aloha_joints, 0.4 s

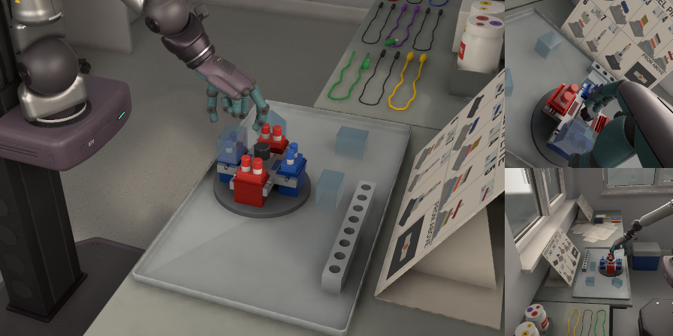R joints 26 0 20 122 21 24 -29, 466 4 142, -1 3 -100, 99 11 0, 68, tips 14 5 124, 23 89 126, 6 89 125, -10 41 64, -22 40 58. Torso joints 548. Base. Camera 882 -968 778, -30 76 -58, 93 36 -1
[0.449, 0.001, 0.350, 2.126, 0.375, 0.413, -0.498, 0.71, 0.014, 0.005, 0.124, 0.023, 0.089, 0.126, 0.006, 0.089, 0.125, -0.010, 0.041, 0.064, -0.022, 0.040, 0.058, 0.548, 0.000, 0.000, 0.000]

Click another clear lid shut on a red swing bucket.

[0.393, 0.063, 0.415, 2.079, 0.538, 0.471, -0.828, 0.72, 0.015, 0.005, 0.124, 0.023, 0.089, 0.125, 0.006, 0.089, 0.125, -0.010, 0.040, 0.065, -0.021, 0.039, 0.060, 0.548, 0.000, 0.000, 0.000]
